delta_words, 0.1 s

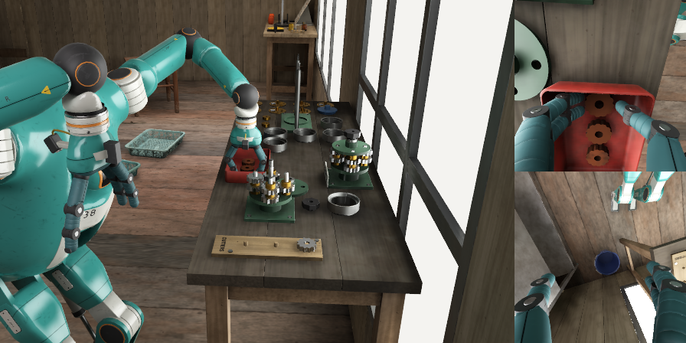R -241 386 684, 1 100 0, 33 -1 94, 126, tips 0 -75 146, 12 74 147, -12 74 147. L -29 608 1364, 0 100 1, -100 0 6, 44, tips 0 31 145, 12 -30 147, -12 -30 147. Base. Camera 633, 0 41 91, 100 -1 0

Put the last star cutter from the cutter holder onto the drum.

R right 0 L up 21 open 18t500509500i500491500m500491500 B500500500
